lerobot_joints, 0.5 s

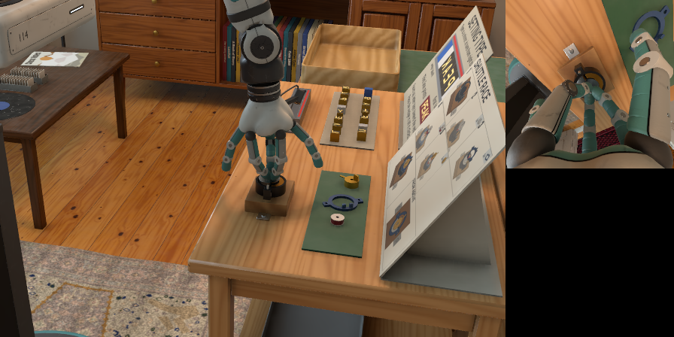R joints -14 50 109 -6 14 100, 552 116 67, 11 0 -99, 15 -99 2, 0, tips 0 -6 146, 89 -29 145, 6 7 147, -5 6 147, -89 -29 145. Torso joints 862. Camera 783 -991 661, -21 86 -46, 97 25 3
{"j1.pos": -13.9, "j2.pos": 49.7, "j3.pos": 109.4, "j4.pos": -5.7, "j5.pos": 14.4, "j6.pos": 100.5, "grip.pos": 0, "thumb_x.pos": 0.0, "thumb_y.pos": -6.5, "thumb_z.pos": 145.6, "index_x.pos": 88.9, "index_y.pos": -29.3, "index_z.pos": 144.8, "middle_x.pos": 6.0, "middle_y.pos": 6.7, "middle_z.pos": 147.1, "ring_x.pos": -5.0, "ring_y.pos": 6.2, "ring_z.pos": 146.8, "little_x.pos": -88.7, "little_y.pos": -29.3, "little_z.pos": 145.2, "t1.pos": 861.9}

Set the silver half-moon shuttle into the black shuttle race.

{"j1.pos": -13.7, "j2.pos": 51.3, "j3.pos": 106.2, "j4.pos": -3.4, "j5.pos": 20.0, "j6.pos": 97.9, "grip.pos": 0, "thumb_x.pos": 0.0, "thumb_y.pos": 1.3, "thumb_z.pos": 140.9, "index_x.pos": 88.6, "index_y.pos": -29.2, "index_z.pos": 145.0, "middle_x.pos": -0.8, "middle_y.pos": -3.4, "middle_z.pos": 139.7, "ring_x.pos": 1.1, "ring_y.pos": -2.0, "ring_z.pos": 140.4, "little_x.pos": -88.8, "little_y.pos": -29.4, "little_z.pos": 145.1, "t1.pos": 861.9}
